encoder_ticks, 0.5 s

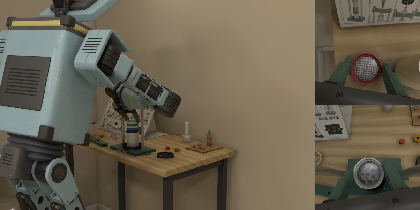R joints 70 26 -79 120 19 -98 -95, 454 -72 156, 61 -3 -79, -5 -100 -1, 58. L joints 77 44 -88 49 -61 32 -53, 639 385 24, 50 -35 -79, -58 -82 0, 59. Torso joints 471. Base. Camera -1219 -1277 570, 83 53 -16, 54 -84 0
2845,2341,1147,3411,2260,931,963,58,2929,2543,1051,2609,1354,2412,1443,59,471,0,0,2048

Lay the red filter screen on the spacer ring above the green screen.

2845,2341,1145,3410,2258,931,963,69,2929,2544,1051,2609,1354,2412,1444,49,470,0,0,2048
